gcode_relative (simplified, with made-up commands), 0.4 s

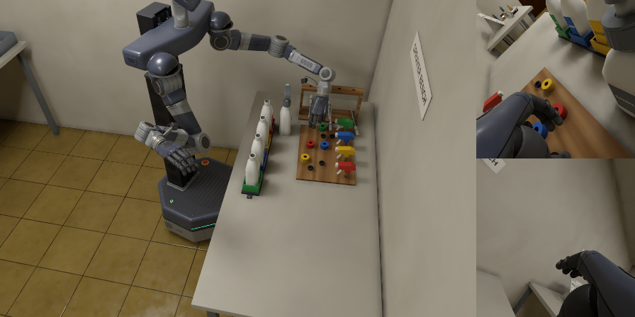R 381 -498 309, 74 -20 -65, 62 -17 76, 96, tips 15 -12 123, 21 106 124, 4 106 125, -13 107 122, -28 104 102. L 596 210 89, -1 0 -100, -16 99 0, 37, tips 15 -21 124, 24 -73 125, 6 -72 125, -10 -40 66, -22 -39 60. Base. Camera 1036 -1242 1331, -37 61 -71, 87 50 -3

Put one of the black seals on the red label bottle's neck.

T2 G91 G1 X17.8 Y2.9 Z0.3 A-0.3 B0.1 C16.1 S37.0
